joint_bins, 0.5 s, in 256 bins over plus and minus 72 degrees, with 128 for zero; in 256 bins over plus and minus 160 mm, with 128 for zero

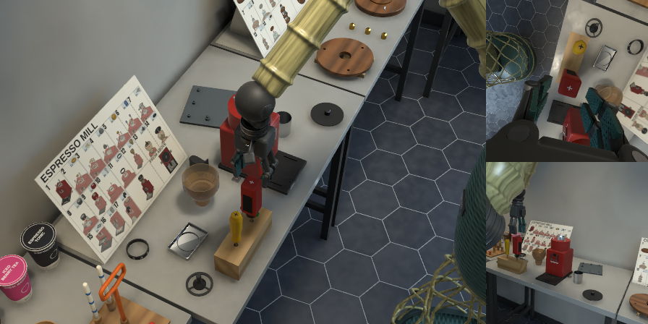R joints 141 10 33 108 -38 -49 -26, 680 -17 265, 0 -1 -100, 97 -25 0, 62. Torso joints 642. Base. Camera 485 972 1452, 14 -64 -75, -98 -21 0

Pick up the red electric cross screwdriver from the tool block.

128 127 127 129 128 130 130 141 128 128 128 128
